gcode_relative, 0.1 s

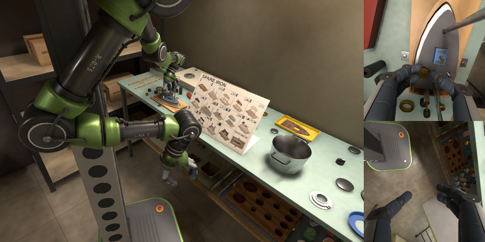R 161 -216 152, 31 1 -95, 95 4 31, 49, tips 0 -34 146, 12 32 147, -12 32 147. L 333 572 56, 1 1 -100, -89 -45 -1, 15, tips 0 17 144, 12 -14 146, -12 -16 146. Base. Camera -28 -694 775, 28 76 -59, 95 -31 4

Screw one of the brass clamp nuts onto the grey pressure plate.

T1 G91 G1 X0.0 Y0.0 Z0.0 A0.0 B0.0 C0.0 S49.5
T2 G91 G1 X0.0 Y0.0 Z0.0 A0.0 B0.0 C-0.7 S0.1
